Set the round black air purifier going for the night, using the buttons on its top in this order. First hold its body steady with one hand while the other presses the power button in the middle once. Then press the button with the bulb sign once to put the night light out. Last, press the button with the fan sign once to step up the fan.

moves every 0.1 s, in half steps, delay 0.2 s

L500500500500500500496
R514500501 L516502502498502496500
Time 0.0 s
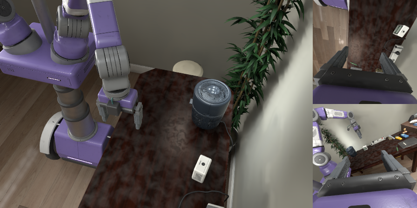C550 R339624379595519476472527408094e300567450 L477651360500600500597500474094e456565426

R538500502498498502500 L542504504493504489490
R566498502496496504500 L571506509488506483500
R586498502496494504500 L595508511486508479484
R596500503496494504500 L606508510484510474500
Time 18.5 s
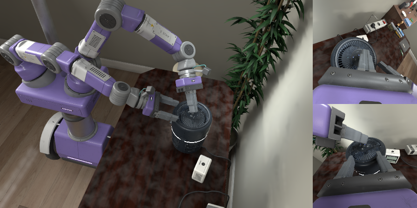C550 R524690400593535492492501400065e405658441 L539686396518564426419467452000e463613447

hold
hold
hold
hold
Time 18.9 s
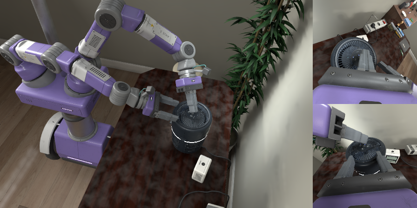C550 R524690400593535492492501400065e405658441 L539686396518564426419467452000e463613447

hold
hold
hold
hold
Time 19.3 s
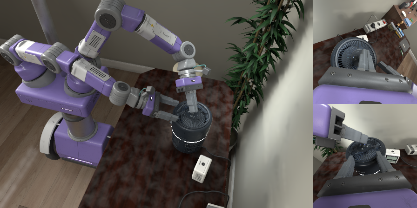C550 R524690400593535492492501400065e405658441 L539686396518564426419467452000e463613447

hold
hold
hold
hold
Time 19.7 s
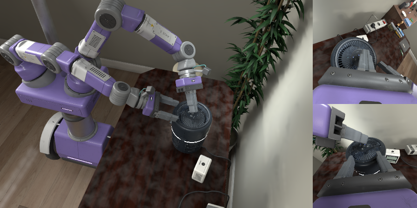C550 R524690400593535492492501400065e405658441 L539686396518564426419467452000e463613447

hold
hold
hold
hold
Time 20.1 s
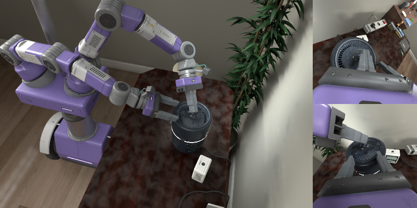C550 R524690400593535492492501400065e405658441 L539686396518564426419467452000e463613447

hold
hold
hold
hold
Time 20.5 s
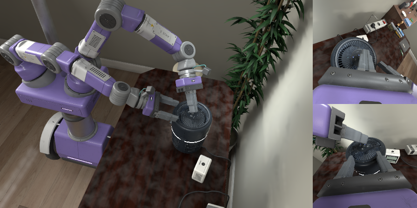C550 R524690400593535492492501400065e405658441 L539686396518564426419467452000e463613447

hold
hold
hold
hold
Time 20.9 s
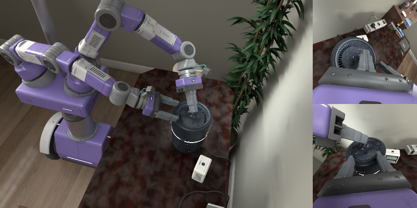C550 R524690400593535492492501400065e405658441 L539686396518564426419467452000e463613447

hold
hold
hold
hold
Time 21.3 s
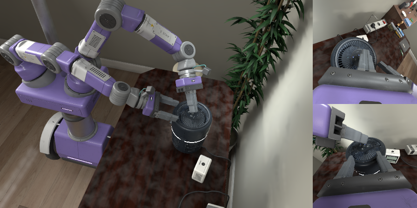C550 R524690400593535492492501400065e405658441 L539686396518564426419467452000e463613447

hold
hold
hold
hold
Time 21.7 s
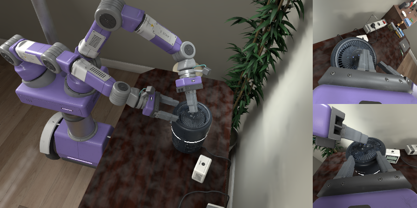C550 R524690400593535492492501400065e405658441 L539686396518564426419467452000e463613447

hold
hold
hold
hold
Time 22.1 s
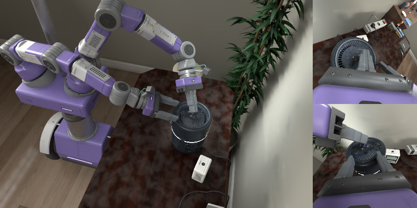C550 R524690400593535492492501400065e405658441 L539686396518564426419467452000e463613447

hold
hold
hold
hold
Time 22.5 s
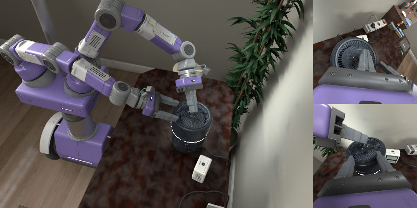C550 R524690400593535492492500400065e405658441 L539686396518564426419467452000e463613447

hold
hold
hold
hold
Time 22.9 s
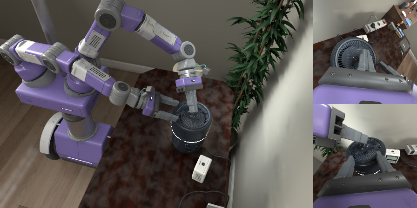C550 R524690400593535492492500400065e405658441 L539686396518564426419467452000e463613447

hold
hold
hold
hold
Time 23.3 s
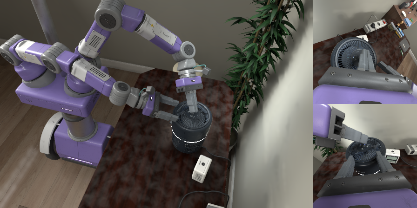C550 R524690400593535492492500400065e405658441 L539686396518564426419467452000e463613447

hold
hold
hold
hold
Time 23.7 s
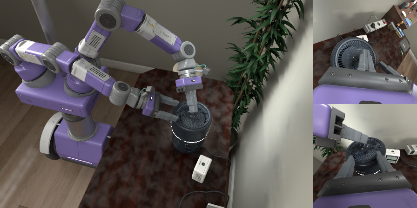C550 R524690400593535492492500400065e405658441 L539686396518564426419467452000e463613447

hold
hold
hold
hold
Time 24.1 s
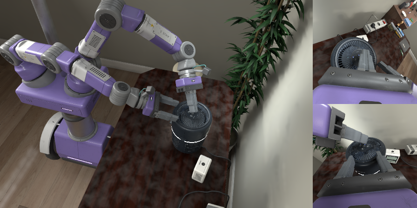C550 R524690400593535492492500400065e405658441 L539686396518564426419467452000e463613447

hold
hold
hold
hold
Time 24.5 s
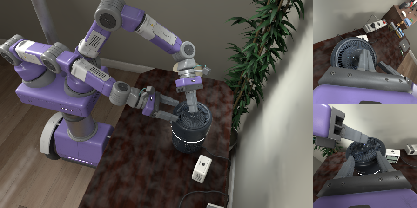C550 R524690400593535492492500400065e405658441 L539686396518564426419467452000e463613447

hold
hold
hold
hold
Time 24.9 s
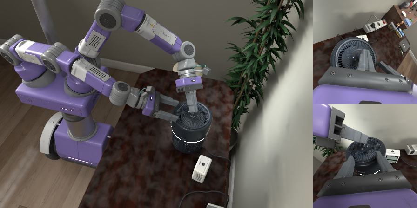C550 R524690400593535492492500400065e405658441 L539686396518564426419467452000e463613447

hold
hold
hold
hold
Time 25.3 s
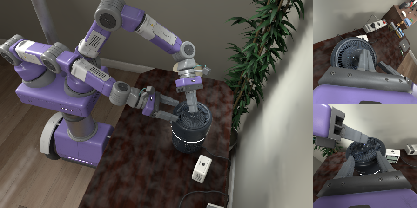C550 R524690400593535492492500400065e405658441 L539686396518564426419467452000e463613447

hold
hold
hold
hold
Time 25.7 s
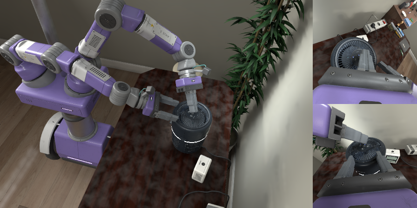C550 R524690400593535492492500400065e405658441 L539686396518564426419467452000e463613447

hold
hold
hold
hold
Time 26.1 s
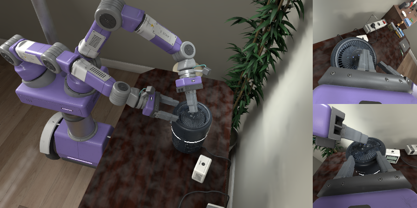C550 R524690400593535492492500400065e405658441 L539686396518564426419467452000e463613447

hold
hold
hold
hold
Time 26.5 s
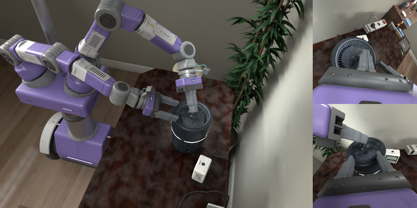C550 R524690400593535492492500400065e405658441 L539686396518564426419467452000e463613447

hold
hold
hold
hold
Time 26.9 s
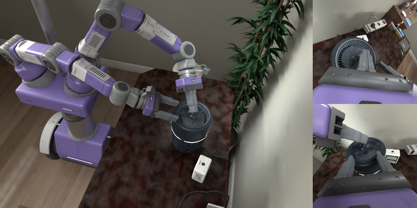C550 R524690400593535492492500400065e405658441 L539686396518564426419467452000e463613447

hold
hold
hold
hold
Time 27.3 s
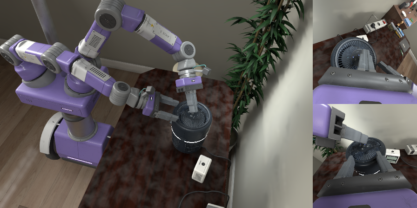C550 R524690400593535492492500400065e405658441 L539686396518564426419467452000e463613447

hold
hold
hold
hold
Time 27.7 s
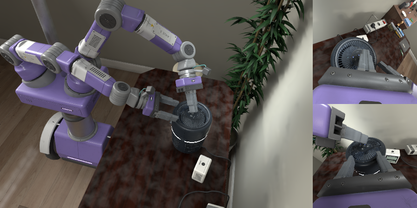C550 R524690400593535492492500400065e405658441 L539686396518564426419467452000e463613447

hold
hold
hold
hold
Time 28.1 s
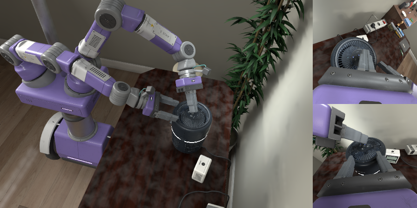C550 R524690400593535492492500400065e405658441 L539686396518564426419467452000e463613447

hold
hold
hold
hold
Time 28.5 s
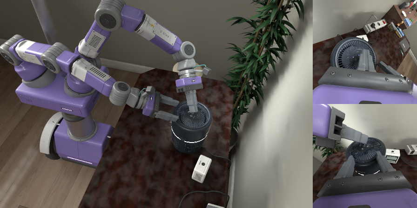C550 R524690400593535492492500400065e405658441 L539686396518564426419467452000e463613447

hold
L498500500
L487498505
L479496508
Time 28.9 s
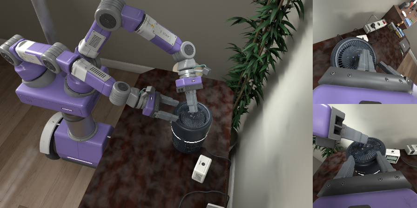C550 R524690400593535492492500400065e405658441 L539686396518564426419467452000e463613447

L483504506
L494514503
R502506500 L500520502
L502520500
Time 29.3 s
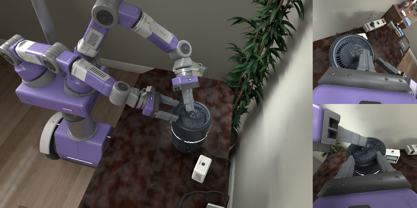C550 R524690400593535492492501400065e405658441 L536686398518564425419467452000e461611449

L500514500
L500506500
L500494500
L504482500
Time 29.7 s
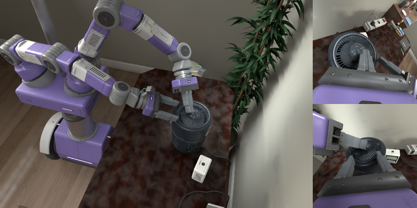C550 R524690400593535492492501400065e405658441 L536688398518564425418467452000e462612449

L520480506
L533490511
L527506509
L514514503
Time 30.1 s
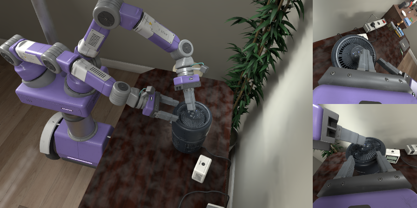C550 R524690400593535492492501400065e405658442 L539685399518564426419467452000e462611449

L504518500
L502520500
L502514500
R500504500 L502506500
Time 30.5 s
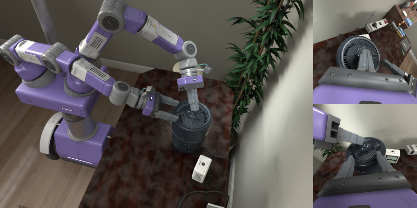C550 R524690400593535492492501400065e405658441 L541688400518564426419467452000e465614447

R488490501 L502494500
R474472501 L502480498
R454452502500500502500 L504462496
R436450500500500502504 L507454493500496496510
